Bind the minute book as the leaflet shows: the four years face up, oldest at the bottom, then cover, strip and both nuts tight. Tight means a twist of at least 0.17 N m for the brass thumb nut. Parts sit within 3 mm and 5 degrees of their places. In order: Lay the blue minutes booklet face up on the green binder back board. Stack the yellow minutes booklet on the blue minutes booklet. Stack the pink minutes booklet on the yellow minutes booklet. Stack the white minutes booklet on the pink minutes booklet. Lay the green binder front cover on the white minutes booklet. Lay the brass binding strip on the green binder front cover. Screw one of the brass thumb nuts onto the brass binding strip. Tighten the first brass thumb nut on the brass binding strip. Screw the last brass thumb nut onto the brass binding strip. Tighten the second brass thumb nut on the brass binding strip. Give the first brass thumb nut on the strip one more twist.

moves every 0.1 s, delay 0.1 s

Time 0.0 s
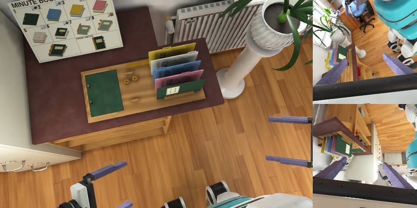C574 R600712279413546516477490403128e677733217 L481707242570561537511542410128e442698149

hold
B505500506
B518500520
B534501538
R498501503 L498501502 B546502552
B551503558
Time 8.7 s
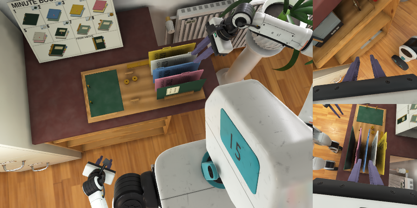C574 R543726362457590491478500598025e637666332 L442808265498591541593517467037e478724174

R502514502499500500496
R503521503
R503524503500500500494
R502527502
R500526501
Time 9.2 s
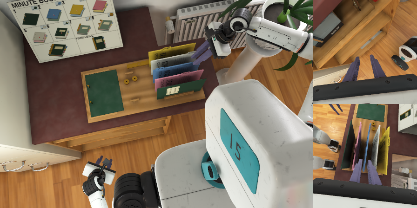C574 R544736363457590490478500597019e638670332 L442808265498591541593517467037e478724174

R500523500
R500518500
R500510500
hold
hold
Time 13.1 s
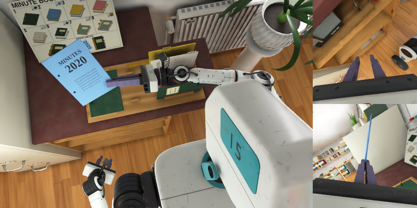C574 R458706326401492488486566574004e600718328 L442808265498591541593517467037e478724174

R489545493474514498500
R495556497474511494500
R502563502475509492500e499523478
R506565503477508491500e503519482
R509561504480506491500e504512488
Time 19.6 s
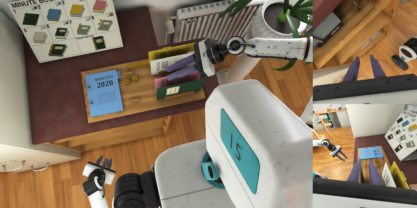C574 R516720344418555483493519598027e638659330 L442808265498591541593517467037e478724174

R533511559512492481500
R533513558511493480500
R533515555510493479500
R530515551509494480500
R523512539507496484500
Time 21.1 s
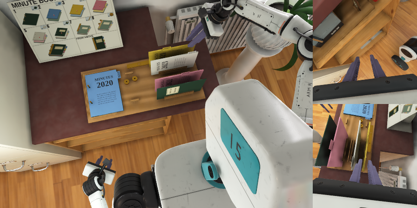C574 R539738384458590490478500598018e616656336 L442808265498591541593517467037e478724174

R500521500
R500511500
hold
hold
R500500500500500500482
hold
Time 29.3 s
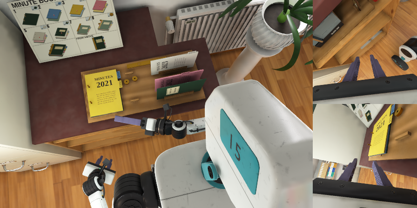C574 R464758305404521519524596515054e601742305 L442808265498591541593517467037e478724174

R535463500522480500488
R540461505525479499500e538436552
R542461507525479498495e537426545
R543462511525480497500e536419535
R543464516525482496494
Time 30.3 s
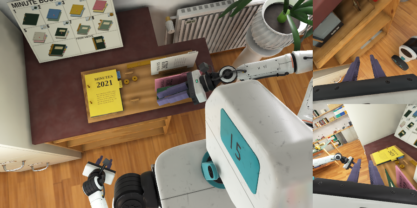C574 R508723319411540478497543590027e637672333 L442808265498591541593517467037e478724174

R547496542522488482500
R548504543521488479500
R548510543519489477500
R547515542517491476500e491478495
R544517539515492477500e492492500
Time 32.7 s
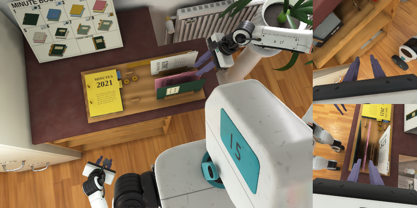C574 R546738352457590490477500597027e637649327 L442808265498591541593517467037e478724174

R500520500
R500511500
R500504500
hold
R500500500501500500482
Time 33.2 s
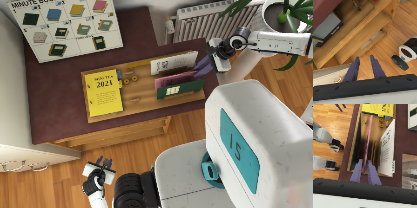C574 R546745352457590490477500597018e637654329 L442808265498591541593517467037e478724174

hold
hold
hold
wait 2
R499495500
R498490500
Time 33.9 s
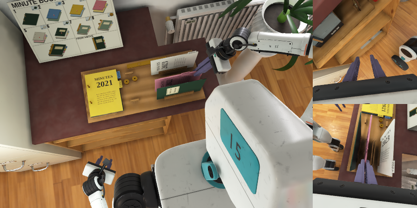C574 R546745353457590491477500597004e637654329 L442808265498591541593517467037e478724174

R494484499
R489480498
R478479495
R466480493
R455483491
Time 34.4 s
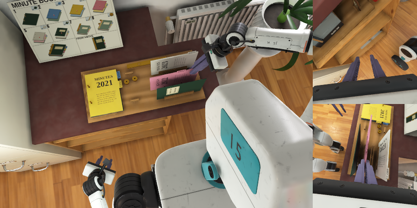C574 R539736351458590490477500597004e633650329 L442808265498591541593517467037e478724174

R448485489
R445487488
R444487488
R445487488499501503500
R447486488497501505500
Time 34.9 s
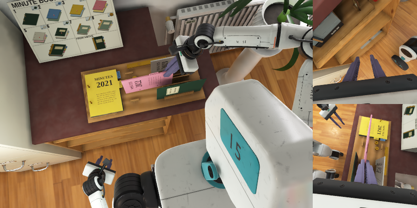C574 R510728344458590490477500597004e610644332 L442808265498591541593517467037e478724174

R452486487494501510500
R456485486491502515500
R462485485488503520500
R465484484485504524500
R467483485483506526500
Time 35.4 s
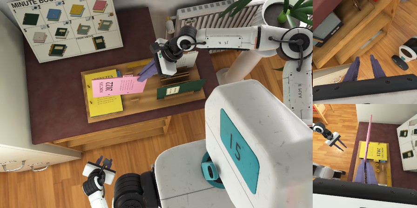C574 R486721336437574478480511597004e599651335 L442808265498591541593517467037e478724174

R468482486482507525500
R468484486482509524500
R468486487482511523500
R469490487481513521500
R470494488480514519500
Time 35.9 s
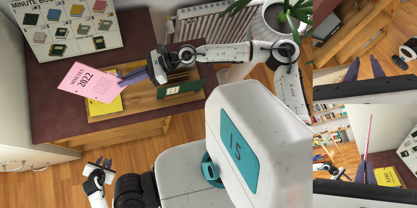C574 R468712328408530474486536592004e604677340 L442808265498591541593517467037e478724174

R472502488479515516500
R474509490478516513500
R477518491477517510500
R481528493476517506500
R488538495475515503500e486548471
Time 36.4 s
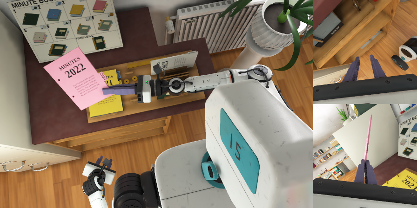C574 R454717323400501499500570572004e597709333 L442808265498591541593517467037e478724174

R494545498474514500500e490541471
R501552500473512497500
R506556503473510496500
R510554505475508496500
R512548505479507496500
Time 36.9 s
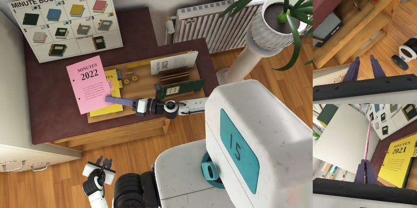C574 R453744323403511520516595527004e593731317 L442808265498591541593517467037e478724174

R511536505485505497500
R508523503490503498500
R504511501495502499500
hold
hold
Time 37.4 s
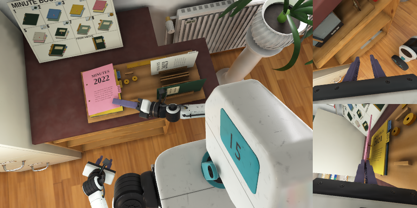C574 R457759325405521524522597504004e596737311 L442808265498591541593517467037e478724174

hold
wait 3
R500498500
hold
hold
R500500500
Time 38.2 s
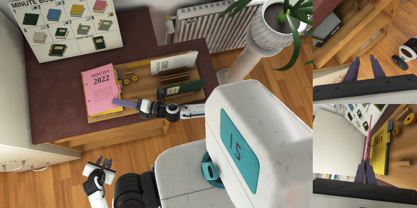C574 R457758325405521524522597505004e596737311 L442808265498591541593517467037e478724174

hold
R500501500
R500502500500500501500
R500503501
R501505501
R501507500
R500508500
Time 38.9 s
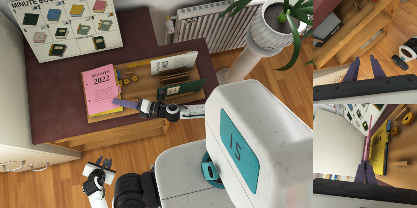C574 R457760325405520524522597505004e596738310 L442808265498591541593517467037e478724174

R499507500
R499507500501500499500
R500505500501500498500
R500503500501500498500
R500502500500500498500
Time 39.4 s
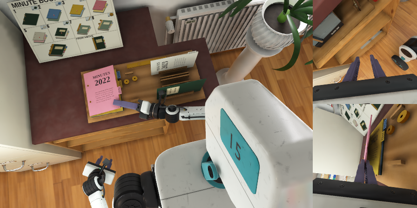C574 R457764325405521524523597505004e595740308 L442808265498591541593517467037e478724174

hold
hold
R500500500500500500540
R500500500500500500540
R500500500500500500540
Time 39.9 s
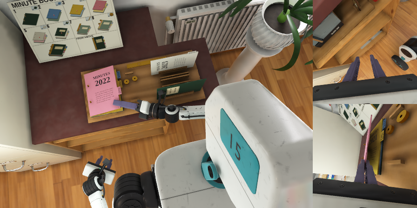C574 R457764325406523524525597505004e595739309 L442808265498591541593517467037e478724174

R500500500500500500530
hold
hold
hold
hold
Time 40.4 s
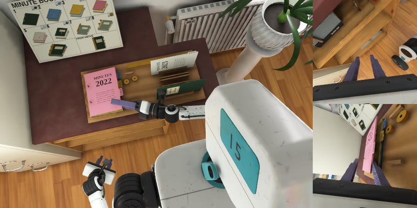C574 R457764325406523524525597505047e595739309 L442808265498591541593517467037e478724174

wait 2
R501500494
R502500487
R504500478
R505499470
R506495465501499500500
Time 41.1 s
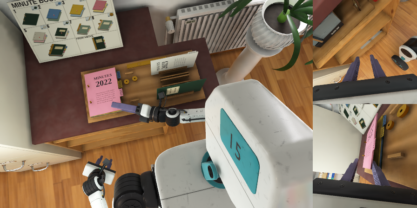C574 R458764320406523524525597505047e596741307 L442808265498591541593517467037e478724174

R508490465502498501497e508505492
R512480473506494501497e513495508
R517469482511489501500e519483526
R524460492516484500500e526465546
R529455501520480500500e530447555
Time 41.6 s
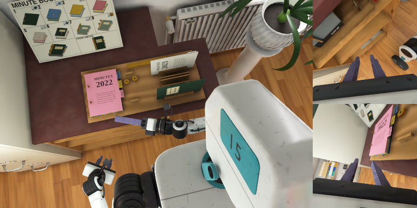C574 R464755304404520518523596516047e603740308 L442808265498591541593517467037e478724174

R532454508523479500494e532431555
R534455512524479499491e532421548
R536459516524480497500
R537462522524482495497
R538468528523483494500
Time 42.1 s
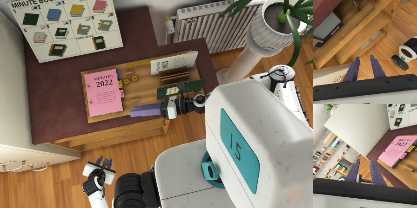C574 R482732308403520490511579560035e619704334 L442808265498591541593517467037e478724174

R538474534522484493496
R538482540522485491500
R538487544521487489500
R539493547520488487500e510454489
R540497548520489485500e505464490
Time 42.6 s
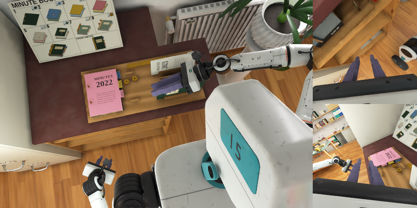C574 R502720327412541476498547588028e632666334 L442808265498591541593517467037e478724174

R541501549519489484500e499469492
R541504549518490483500
R541506549517491482500
R541508549517491482500
R540510547515491481500
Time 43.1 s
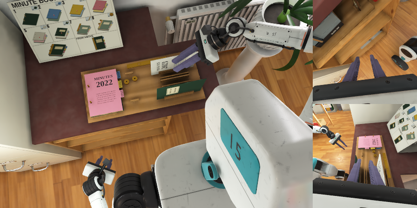C574 R524721353432571480488516598028e632651330 L442808265498591541593517467037e478724174

R538512544513493482500
R529510533509495486500e487497503
R519506522506497490500e493503503
R510503512
R503501504502500498500
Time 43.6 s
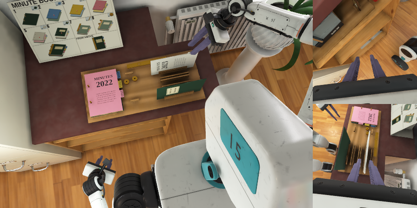C574 R540727372456589489478501598028e625648331 L442808265498591541593517467037e478724174

R501500501501500499500
hold
R500500500
hold
hold
R500507500500500500496
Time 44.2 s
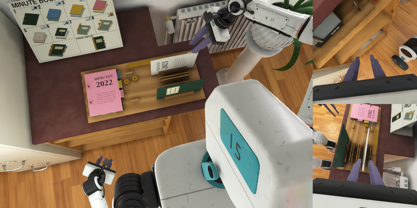C574 R541727373457590491478500598028e625648331 L442808265498591541593517467037e478724174

R500514500499500500493
R500520500
R500523501500500500491
R500526500
R500526500
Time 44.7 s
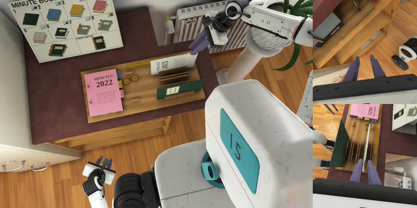C574 R541735373457590490478501598019e624652333 L442808265498591541593517467037e478724174

R500522500
R500517500
R500509500
hold
hold
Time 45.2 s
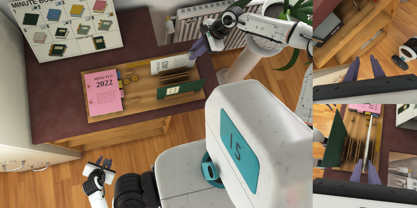C574 R541745373457590490478501598019e623657335 L442808265498591541593517467037e478724174

R500500500500500500481
hold
hold
hold
hold
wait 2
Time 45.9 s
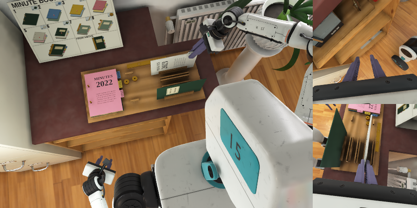C574 R541745373457590490478500598004e623657335 L442808265498591541593517467037e478724174

hold
R500495499
R498490499
R494484498
R487479497
R475477494
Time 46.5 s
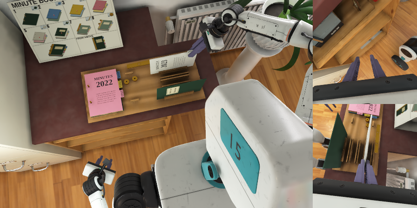C574 R540740373458590491478500598004e623655334 L442808265498591541593517467037e478724174

R463479492
R453483491
R446486489
R442487488
R442486487
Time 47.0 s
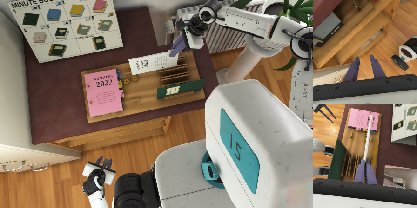C574 R516731368458590490478501598004e608650335 L442808265498591541593517467037e478724174

R443487486499501503500
R444488485497502507500
R447489481492503512500
R450489477488505516500
R453490474484507520500
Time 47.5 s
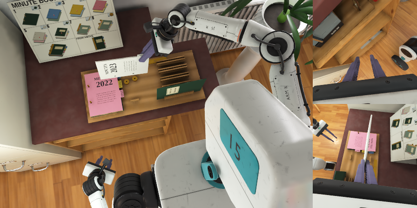C574 R486724358448584484481507598004e587653334 L442808265498591541593517467037e478724174

R455489472482509523500
R458490471481511524500
R459490471480513523500
R461491470479514521500
R465493471479515520500
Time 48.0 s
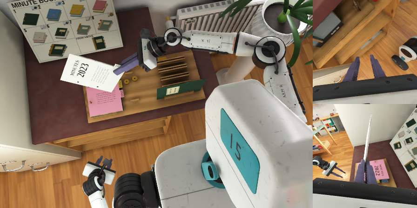C574 R462719342416548475492536593004e589669338 L442808265498591541593517467037e478724174

R471497472479517518500
R476502474478518516500
R484509475478519513500
R490517478477519509500
R498527482476519506500
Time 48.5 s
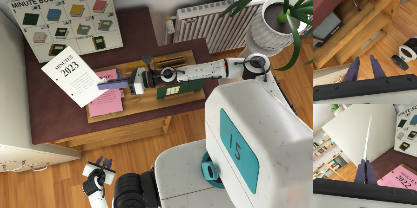C574 R449721328401515495507570571004e590695336 L442808265498591541593517467037e478724174

R504536487475518504500
R509545493474516502500
R512552498474513501500e509552464
R514553502477511501500e511542466
R515548505481509500500e511533470
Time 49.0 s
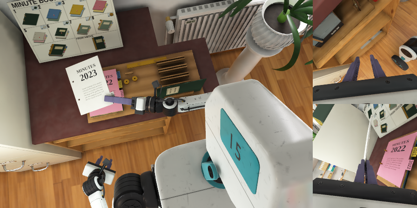C574 R452744324403515518519595526004e592727321 L442808265498591541593517467037e478724174

R512536504486507499500
R508523503491504499500
R503511501496502500500
hold
hold
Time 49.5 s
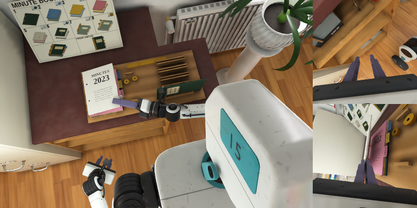C574 R457758325405520524522597505004e596738311 L442808265498591541593517467037e478724174

R500499500
hold
R501500500
R501501501500500500500
R500503501
R500505500
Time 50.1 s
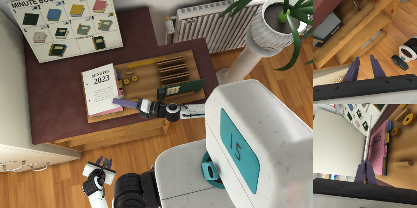C574 R457759326405521524522597505004e596738310 L442808265498591541593517467037e478724174

R500507500
R500508500
R500507500
R500506500
R500504499
